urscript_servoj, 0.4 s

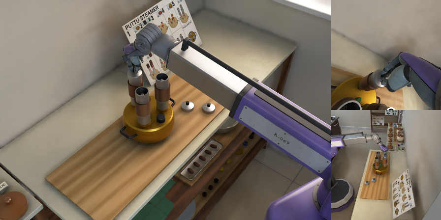R joints -23 100 221 -14 -65 19, 798 281 285, 2 -5 -100, 100 9 1, 5, tips 14 37 121, 24 56 121, 6 58 123, -8 29 65, -17 31 57. Torso joints 700. Base. Camera -201 689 1148, 62 -33 -71, -48 -88 -1
servoj([-0.3958, 1.7493, 0.221, -0.2491, -1.1373, 0.3230])
rq_move(242)
set_thumb([0.014, 0.037, 0.121])
set_index([0.024, 0.056, 0.121])
set_middle([0.006, 0.058, 0.123])
set_ring([-0.008, 0.029, 0.065])
set_little([-0.017, 0.031, 0.057])
set_torso([0.700])
set_base([0.000, 0.000, 0.0000])

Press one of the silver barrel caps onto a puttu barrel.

servoj([-0.3963, 1.7495, 0.220, -0.2487, -1.1413, 0.3236])
rq_move(235)
set_thumb([0.015, 0.036, 0.121])
set_index([0.024, 0.058, 0.122])
set_middle([0.006, 0.059, 0.123])
set_ring([-0.007, 0.029, 0.065])
set_little([-0.016, 0.031, 0.057])
set_base([0.000, 0.000, -0.0003])
